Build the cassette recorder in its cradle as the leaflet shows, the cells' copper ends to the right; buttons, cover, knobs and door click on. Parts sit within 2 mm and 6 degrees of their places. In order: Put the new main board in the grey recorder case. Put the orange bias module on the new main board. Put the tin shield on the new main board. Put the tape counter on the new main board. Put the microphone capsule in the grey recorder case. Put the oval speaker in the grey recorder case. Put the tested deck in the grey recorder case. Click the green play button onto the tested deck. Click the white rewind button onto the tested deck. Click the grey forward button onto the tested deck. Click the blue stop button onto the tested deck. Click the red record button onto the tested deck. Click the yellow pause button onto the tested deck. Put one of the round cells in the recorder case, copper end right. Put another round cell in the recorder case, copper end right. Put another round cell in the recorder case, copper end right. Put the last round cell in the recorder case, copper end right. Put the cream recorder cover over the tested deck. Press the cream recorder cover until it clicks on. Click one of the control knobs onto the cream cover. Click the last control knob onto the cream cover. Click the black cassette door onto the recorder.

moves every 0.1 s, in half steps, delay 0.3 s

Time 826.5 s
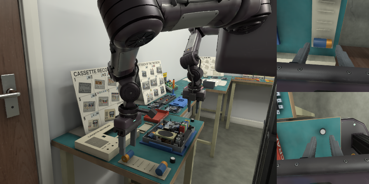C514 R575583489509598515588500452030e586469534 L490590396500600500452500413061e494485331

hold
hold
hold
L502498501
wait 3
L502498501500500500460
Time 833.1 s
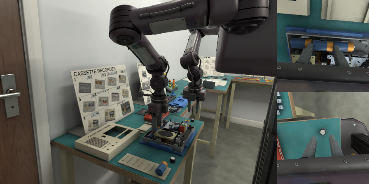C514 R575583489509598515588500452030e586469534 L520589443500600499549500587048e488483387

L502472497
L500462476
L499462441
L498470408
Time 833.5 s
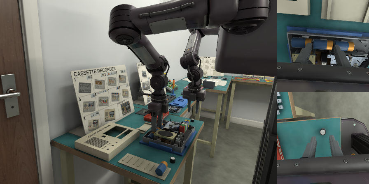C514 R575583489509598515588500452030e586469534 L520585442500600500549500587053e487481387

L497480388e485478402
L497488381e490476391
L500490381e502482385
L500490381500500500500e515486372
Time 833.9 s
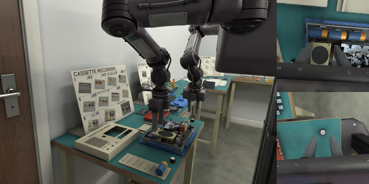C514 R575583489509598515588500452030e586469534 L520580425500600500549500587053e484476370

L498490380e535500351
L498492387e556516344
L499492392e575512353
L499498414
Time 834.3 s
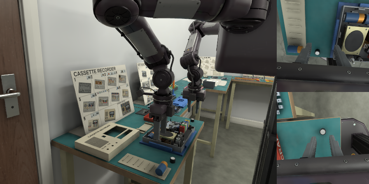C514 R575583489509598515588500452030e586469534 L519577399500600500549500587053e488474341

L499506446
L500508471
hold
hold
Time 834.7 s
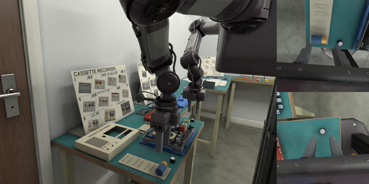C514 R575583489509598515588500452030e586469534 L519578380500600500549500587053e502475316

hold
hold
hold
hold
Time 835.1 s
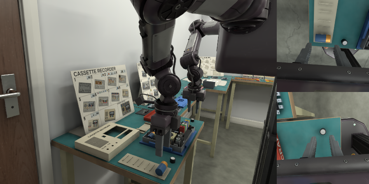C514 R575583489509598515588500452030e586469534 L519578379500600500549500587053e504475314

hold
L503500502
hold
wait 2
L502524497500500500508
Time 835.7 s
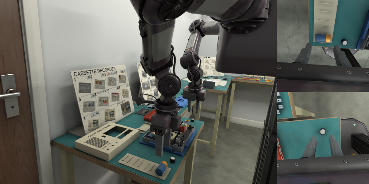C514 R575583489509598515588500452030e586469534 L519578380500600500549500587053e503475315

L502548497e495524507
L504552498e496530509
L503544499e496524509
L503532499e494514508
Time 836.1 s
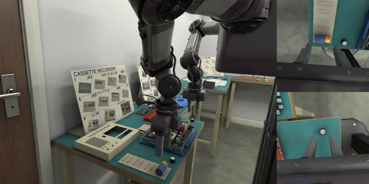C514 R575583489509598515588500452030e586469534 L519582379500600500549500587053e503478316

L503522499
L501512498
hold
hold
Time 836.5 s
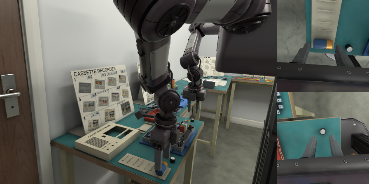C514 R575583489509598515588500452030e586469534 L519591379500600500549500587061e502482318

L502498501
L502498501500498500460
L502498501500498500460
L503498499500500500460
hold
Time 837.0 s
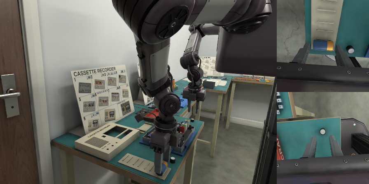C514 R575583489509598515588500452030e586469534 L519592379500600500549500587061e502482318

hold
L501500498500500500460
L500500500500500500490
L500500500499500502490
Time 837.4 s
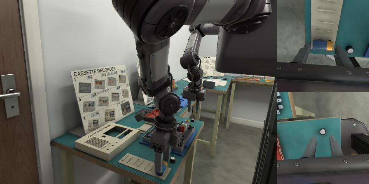C514 R575583489509598515588500452030e586469534 L519592379500600500549500587048e502482318

L502496501501500503490
L502482501502500501500
L503462502
L505442521
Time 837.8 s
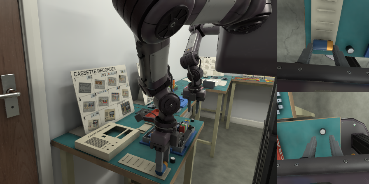C514 R575583489509598515588500452030e586469534 L519591379500600499549500587047e502482318

L511430544
L515442576
L519462603e421506635
L521480617e430510658
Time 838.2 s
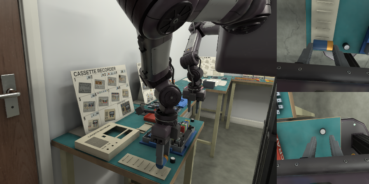C514 R575583489509598515588500452030e586469534 L520582382500600501549499587047e500479319

L522492620e450502660
L526498617e470492657
L524498616e488476652
L524498616e506484640
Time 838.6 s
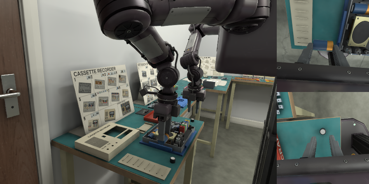C514 R574583489509598515588500452030e585469534 L523575405500600500549500587047e486481351

L523498618e516496621
L521498617
L521498614
L523502608
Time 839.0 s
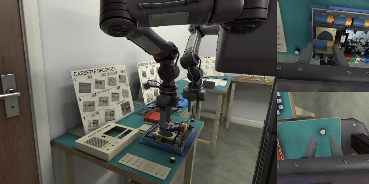C514 R575583489509598515588500452030e586469534 L528575431500600499549501587047e486478382

L520508599
L514516575
L509524550
L505530525
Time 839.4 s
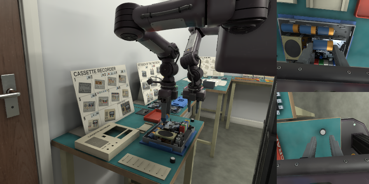C514 R575583489509598515588500452030e585469534 L533576459500600499549501587047e494480403

L501530506
L499524497
L501516496
L502508497
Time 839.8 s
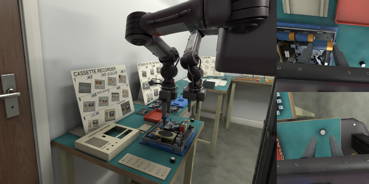C514 R575583489509598515588500452030e585469534 L534581466500600500549500587047e499484408

hold
hold
hold
hold
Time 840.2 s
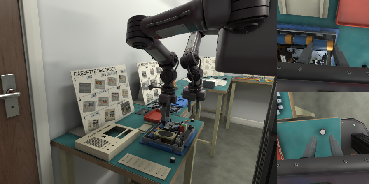C514 R575583489509598515588500452030e585469534 L534585466500600500549500587047e499485408

L499498497
L498498496
hold
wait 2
L502500497
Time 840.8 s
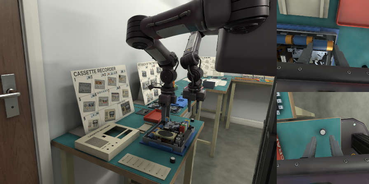C514 R575583489509598515588500452030e585469534 L533585466500600500549500587047e499485408

L502502497
L502506497
L501510498
L501510498
L499508497500502500500
L499508497
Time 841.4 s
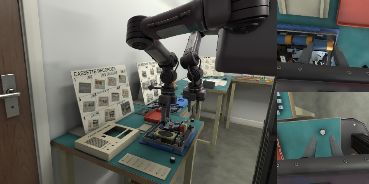C514 R575583489509598515588500452030e585469534 L534586466500600500549500587047e499486408

L502506497500500500500
L502502497
hold
hold
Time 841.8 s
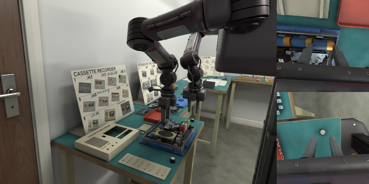C514 R575583489509598515588500452030e585469534 L533588466500600500549500587047e500487409

L499500497500500500514
L499500497500500500506
L501498498
hold
hold
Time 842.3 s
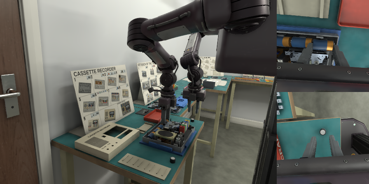C514 R575583489509598515588500452030e585469534 L533589465500600500549500587047e500488409

hold
L499490497
L498472496500498500500
L476466489500486500500
